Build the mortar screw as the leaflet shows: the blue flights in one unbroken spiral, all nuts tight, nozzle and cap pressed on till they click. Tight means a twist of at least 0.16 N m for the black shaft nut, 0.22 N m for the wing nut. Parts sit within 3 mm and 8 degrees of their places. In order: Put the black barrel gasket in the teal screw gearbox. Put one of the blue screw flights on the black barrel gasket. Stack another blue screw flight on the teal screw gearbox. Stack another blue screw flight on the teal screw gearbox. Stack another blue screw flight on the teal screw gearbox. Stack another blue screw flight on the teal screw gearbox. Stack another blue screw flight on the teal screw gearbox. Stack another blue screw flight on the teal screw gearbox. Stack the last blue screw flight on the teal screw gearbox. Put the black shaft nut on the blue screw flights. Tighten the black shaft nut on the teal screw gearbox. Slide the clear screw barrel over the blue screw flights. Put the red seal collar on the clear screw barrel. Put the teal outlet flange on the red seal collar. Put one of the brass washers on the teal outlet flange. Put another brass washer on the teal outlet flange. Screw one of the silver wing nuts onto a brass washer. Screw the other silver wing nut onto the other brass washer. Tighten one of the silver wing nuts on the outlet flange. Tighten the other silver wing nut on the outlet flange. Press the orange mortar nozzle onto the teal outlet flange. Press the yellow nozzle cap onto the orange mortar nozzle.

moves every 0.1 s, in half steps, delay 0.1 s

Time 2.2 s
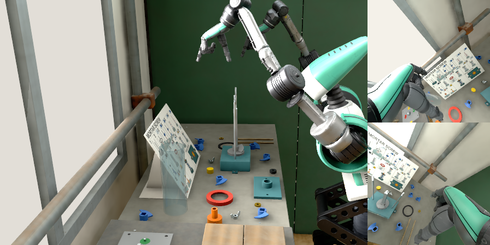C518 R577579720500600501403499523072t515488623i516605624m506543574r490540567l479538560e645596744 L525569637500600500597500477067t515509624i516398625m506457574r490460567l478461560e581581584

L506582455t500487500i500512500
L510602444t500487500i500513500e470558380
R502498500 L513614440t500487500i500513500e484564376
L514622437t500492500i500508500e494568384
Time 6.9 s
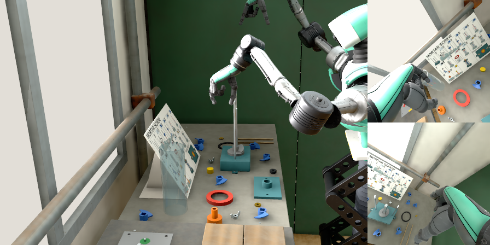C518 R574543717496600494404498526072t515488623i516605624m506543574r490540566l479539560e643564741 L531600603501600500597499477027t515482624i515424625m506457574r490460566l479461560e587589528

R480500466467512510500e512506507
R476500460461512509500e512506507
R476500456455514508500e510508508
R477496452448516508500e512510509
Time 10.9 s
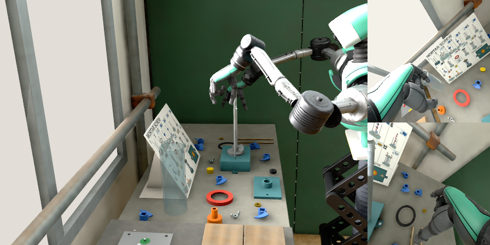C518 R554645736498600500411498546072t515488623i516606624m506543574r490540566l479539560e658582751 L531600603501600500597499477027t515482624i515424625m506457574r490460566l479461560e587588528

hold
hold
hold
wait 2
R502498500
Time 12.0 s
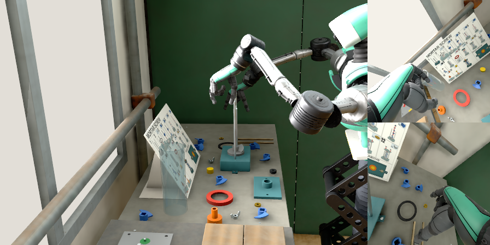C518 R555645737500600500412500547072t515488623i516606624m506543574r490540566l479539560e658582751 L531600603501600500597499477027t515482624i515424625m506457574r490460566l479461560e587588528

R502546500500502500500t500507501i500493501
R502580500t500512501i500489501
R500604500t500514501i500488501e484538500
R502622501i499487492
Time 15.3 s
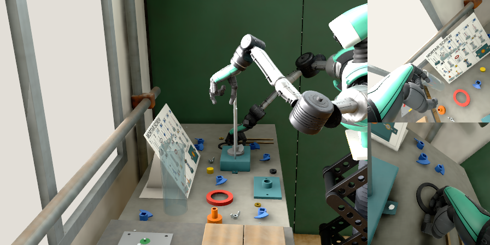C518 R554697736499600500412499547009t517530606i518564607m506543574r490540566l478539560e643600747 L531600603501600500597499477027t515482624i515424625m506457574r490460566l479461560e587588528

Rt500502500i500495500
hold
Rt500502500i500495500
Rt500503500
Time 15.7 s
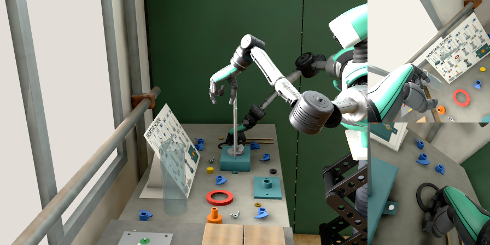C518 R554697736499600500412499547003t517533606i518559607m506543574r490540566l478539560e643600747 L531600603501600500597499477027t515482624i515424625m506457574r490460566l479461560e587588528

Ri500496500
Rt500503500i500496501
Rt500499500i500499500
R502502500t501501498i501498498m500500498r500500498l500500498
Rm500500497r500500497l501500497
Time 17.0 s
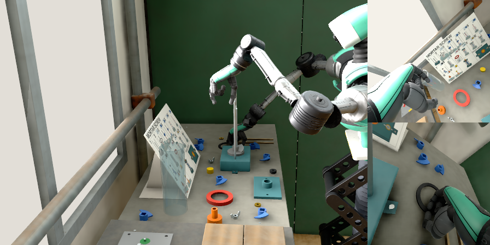C518 R554695736499600500412499547000t518535606i519556608m506543567r490541560l478540554e644599747 L531600603501600500597499477027t515482624i515424625m506457574r490460566l479461560e587588528

R510398506501496504500
R512382509501496506500i500496498m500501500r500501499e562462520
R515374511501494506500e563468516
R517370510503492505500e567476513
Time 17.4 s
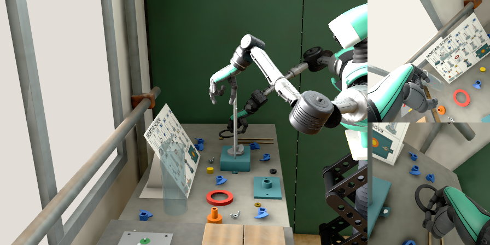C518 R556676737496600501411496545000t518535606i519556608m506543566r490541560l478540554e654593751 L531600603501600500597499477027t515482624i515424625m506457574r490460566l479461560e587588528

R520368508503492505500
R521370503503492505500
R522372499503492505500
R523372493504492507500
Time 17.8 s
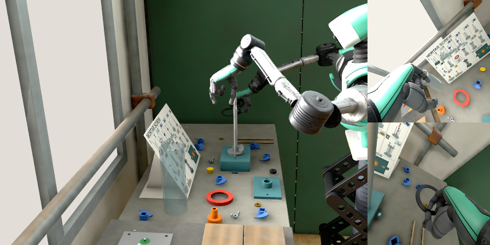C518 R560649739491600503409491540000t518535606i519556608m506544566r490542559l479540554e667589753 L531600603501600500597499477027t515482624i515424625m506457574r490460566l479461560e587588528

R524374480502492508500
R529378465502492508500
R531386448504494509500
R534402426505498511500
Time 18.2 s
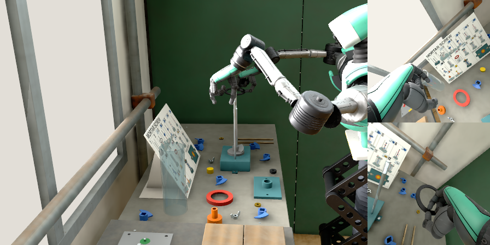C518 R565623735485599505408484535000t518535606i519556608m506544566r490542559l479540554e675589752 L531600603501600500597499477027t515482624i515424625m506457574r490460566l479461560e587588528

R533422404505500511500
R529446387505502511500e470468497
R521470376505504513500e447454494
R509494371506510515500e419440488
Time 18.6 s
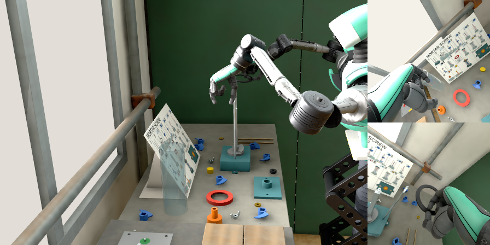C518 R571607717477597508409475534000t518535606i519556608m506544566r490542559l479540554e674585752 L531599603501600500597499477027t515482624i515424625m506457574r490460566l479461560e587588528

R492518375506514517500e385432471
R470540388508518519500e355436451
R455556410508520519500e349452434
R455564437506516515500
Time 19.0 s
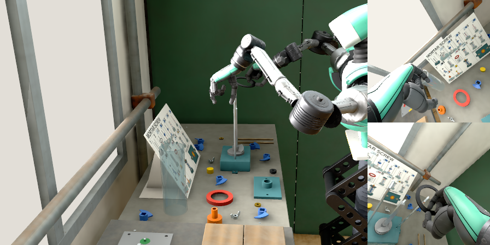C518 R568611689465592518418461541000t518535606i519556608m506544566r490542559l479540554e644570744 L531599603500600500597500477027t515482624i515424625m506457574r490460566l479461560e587588528

R465560463505512511500
R480550484503508505500
R493536496
hold
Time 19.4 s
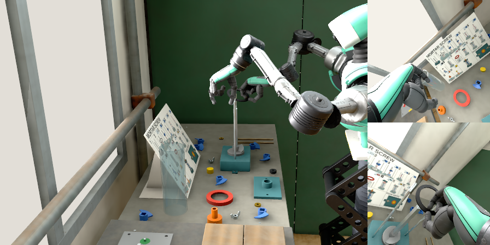C518 R561622683461589523424455546000t518535606i519556608m506544566r490542559l479540554e632571737 L531600603501600500597499477027t515482624i515424625m506457574r490460566l479461560e587588528

R500504500
hold
hold
R500508500
R500518498500500502500
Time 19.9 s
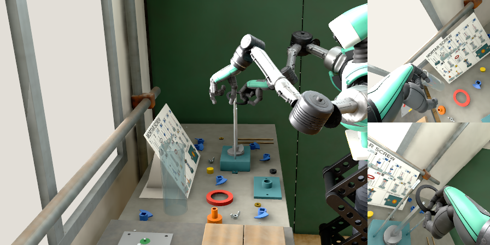C518 R561624683461589523424455547000t518535606i519556608m506544566r490542559l479540554e631572737 L531600603501600500597499477027t515482624i515424625m506457574r490460566l479461560e587588528

R500524498e490504494
R500528498e490504494
R500546500e484516491
R500568500e480530492
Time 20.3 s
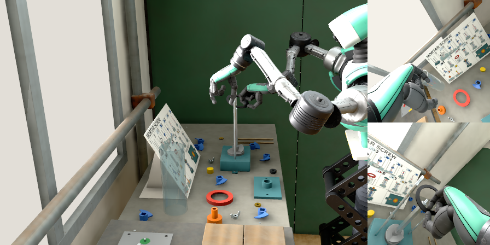C518 R560628682461589523424454547000t518535606i519556608m506544566r490542559l479540554e629573736 L531599603500600500597500477027t515482624i515424625m506457574r490460566l479461560e587589528

R500578500e474534485
R502586500e475538487
R500582500e476540487
R500578500e478538487
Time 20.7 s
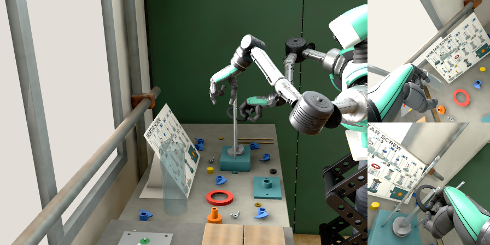C518 R560644682461589524424454547000t518535606i519556608m506544566r490542559l479540554e624580734 L531600603501600500597499477027t515482624i515424625m506457574r490460566l479461560e587589528

R504584499e475544481
R502580500e477540481
R500580500
R500580500500502500500
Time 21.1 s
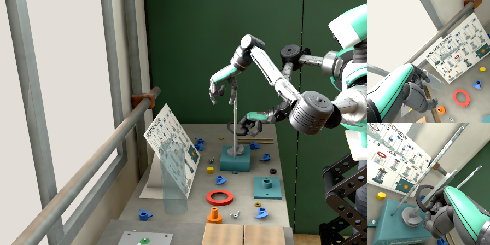C518 R560661682461589523424454547000t518535606i519556608m506544566r490542559l479540554e619588731 L531600603501600500597499477027t515482624i515424625m506457574r490460566l479461560e587589528

R502576500
R504568499e498558492
R504552499e503548497
R504536499
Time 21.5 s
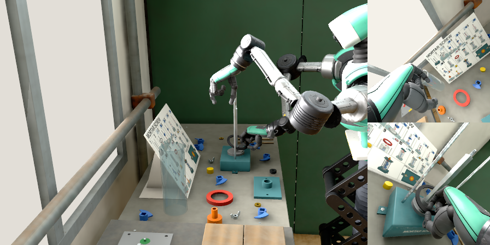C518 R560677682461589524425454547000t518535606i519556608m506544566r490542559l479540554e616599728 L531600603501600500597499477027t515482624i515424625m506457574r490460566l479461560e587588528

R502516500
hold
R500500500
hold
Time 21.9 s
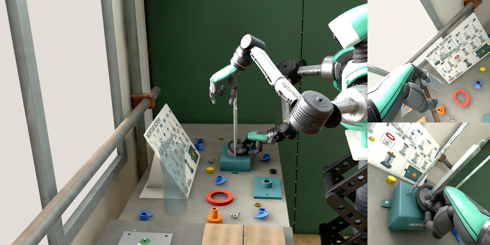C518 R561682682461589524425454547000t518535606i519556608m506544566r490542559l479540554e617603727 L531600603501600500597499477027t515482624i515424625m506457574r490460566l479461560e587588528

hold
R500502500
R500506500e505512505
R500508500e510520506
R500510500e510520506
R500498502e498492499
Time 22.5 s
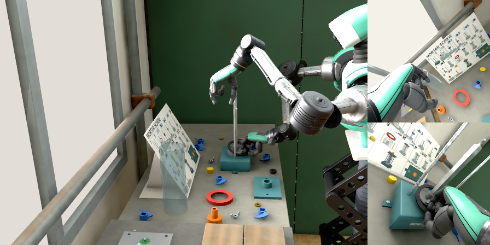C518 R560682682461589524425454547000t518535606i519556608m506544566r490542559l479540554e618606728 L531599603501600500597500477027t515482624i515424625m506457574r490460566l479461560e587588528

hold
hold
R500502500
hold
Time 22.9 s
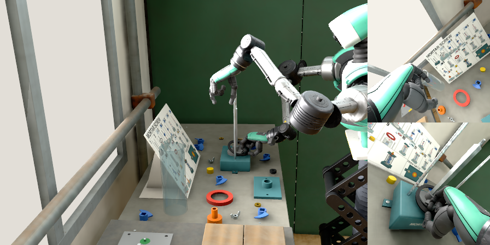C518 R560682682461589524425454547000t518535606i519556608m506544566r490542559l479540554e617604728 L531600603501600500597499477027t515482624i515424625m506457574r490460566l479461560e587588528

hold
Rt500502500i501498499
R500500500500498498500t500501500i500499500
R501494498t500499500i500501500
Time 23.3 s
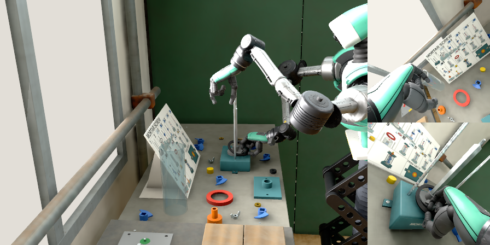C518 R560682682461589524425454547000t518535607i519556608m506544566r490542559l479540554e617604727 L531600603501600500597499477027t515482624i515424625m506457574r490460566l479461560e587588528

R503490497t500498500i499502500
R507484496t500497501i500503500
R515482492500500498500t500494502i499507500m500500502r500500502l500500502
R527486483492500485500t500497500r500499504
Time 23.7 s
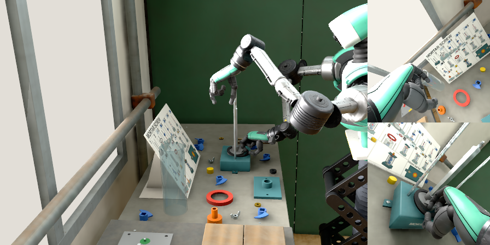C518 R562680681461589523424455547004t517533607i519558608m506544566r490542559l478540554e618603728 L531600603501600500597499477027t515482624i515424625m506457574r490460566l479461560e587588528

R539494474483500471500m500500506r500499505
R545498471477500464500r500499504l500500502e515484519
R547498471477500462500t500500499m500499505e514484517
R546498469477500462500m500500502r500500502l500500502e514486515
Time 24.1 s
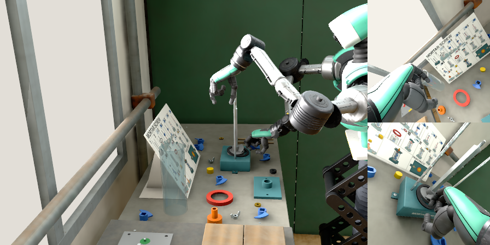C518 R569679677476596514418473550009t517530607i518563608m506544572r490540564l478540556e620601731 L531600603501600500597499477027t515482624i515424625m506457574r490460566l479461560e587588528

R543498472479500464500m500500502
R527498482486500476500m500500501l500500502
R511500493
R502500500l501500501
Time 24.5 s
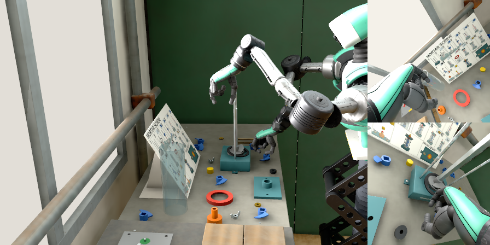C518 R578679671499600500415499552009t517530606i518564608m506544574r490540566l478540558e622599734 L531599603501600500597499477027t515482624i515424625m506457574r490460566l479461560e587588528

Rl501499501
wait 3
R500502502
hold
hold
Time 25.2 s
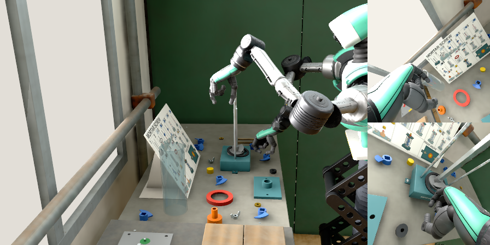C518 R578679671499600500415500552009t517530606i518564608m506543574r490540566l479539560e623599734 L531600603501600500597499477027t515482624i515424625m506457574r490460566l479461560e587588528

hold
Rt500499502i499501502
Rt501494508i498509510
Rt501480517i497525517
Rt501466516i497534513
Rt499468509i500528505
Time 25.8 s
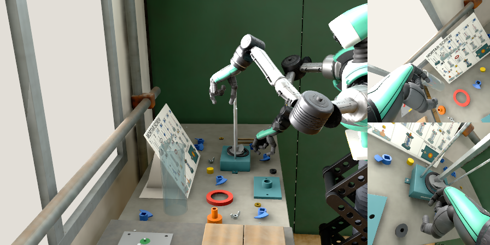C518 R578680671499600500415500552021t518523615i515574620m506543574r490540566l479539560e623600734 L531600603501600500597499477027t515482624i515424625m506457574r490460566l479461560e587588528

Rt497478501
Rt497489498i501508499
hold
hold
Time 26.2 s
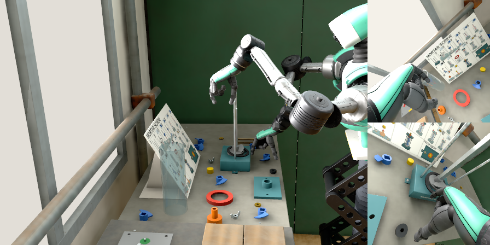C518 R578680671499600500415500552069t516490624i515603624m506543574r490540566l479539560e623600734 L531600603501600500597499477027t515482624i515424625m506457574r490460566l479461560e587588528

hold
R496502501
R495506503
R493508504
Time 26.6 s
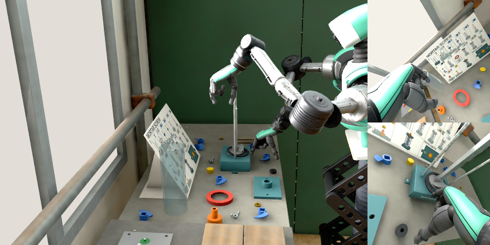C518 R577680671499600500415500552071t515488623i515604624m506543574r490540566l479539560e623600734 L531600603501600500597499477027t515482624i515424625m506457574r490460566l479461560e587588528

R493506504
R491502504
R489500507
R489500507
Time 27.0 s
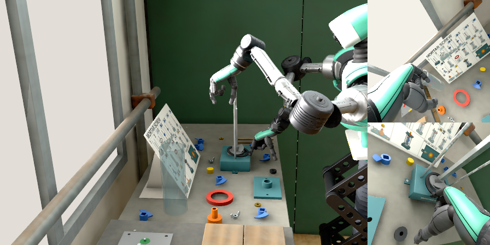C518 R576681672499600500415500552071t515488623i515604624m506543574r490540566l479539560e623600734 L531600603501600500597499477027t515482624i515424625m506457574r490460566l479461560e587588528

R491500506i500502499
R491500506i500503499
R489500507
R489500507
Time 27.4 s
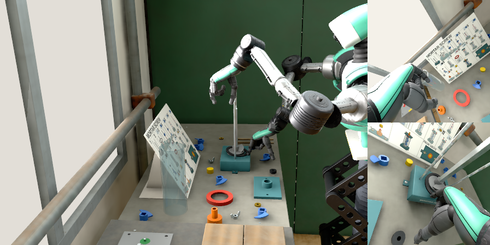C518 R574681673499600500415499552071t515488623i515603625m506543574r490540566l479539560e623600734 L531600603501600500597499477027t515482624i515424625m506457574r490460566l479461560e587588528

R493500506i501503499
hold
R500500500
hold
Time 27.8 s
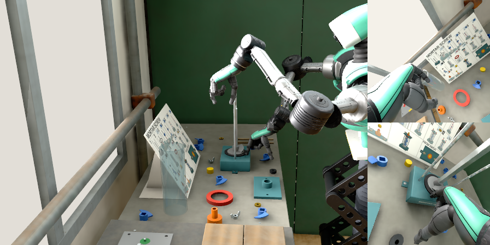C518 R573681674499600500415500552071t515488623i515603625m506543574r490540566l479539560e624600735 L531599603500600500597500477027t515482624i515424625m506457574r490460566l479461560e587588528

Ri500506498
hold
hold
Ri500506498
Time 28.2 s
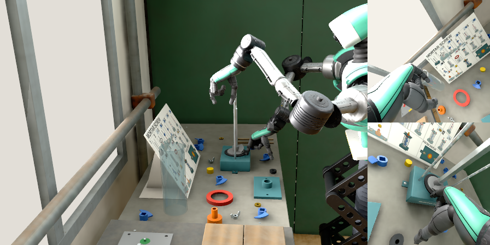C518 R573681674499600500415500552071t515488623i515604624m506543574r490540566l479539560e623600735 L531599603501600500597499477027t515482624i515424625m506457574r490460566l479461560e587588528

hold
L500500502
Ri500506498 L501502506503500497500
Ri500506497 L505506513509500494500
